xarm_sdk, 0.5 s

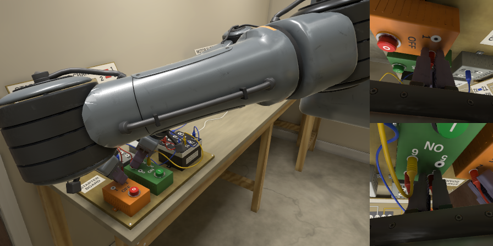R 503 188 895, 43 26 -86, -50 86 0, 10. L 483 270 895, 0 -53 -85, 100 0 0, 11. Base. Camera -19 642 1353, 54 -72 -43, -80 -60 0
right.set_servo_cartesian([502.8, 188.3, 895.4, 179.8, 30.1, -149.8])
right.set_gripper_position(95)
left.set_servo_cartesian([483.4, 269.7, 895.3, 179.9, 31.7, 90.1])
left.set_gripper_position(95)
base.move(0.0, 0.0, 0.0)

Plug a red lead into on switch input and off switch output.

right.set_gripper_position(230)
left.set_servo_cartesian([483.1, 268.5, 894.3, 179.9, 31.8, 90.1])
left.set_gripper_position(231)
base.move(0.1, 0.1, 0.0)
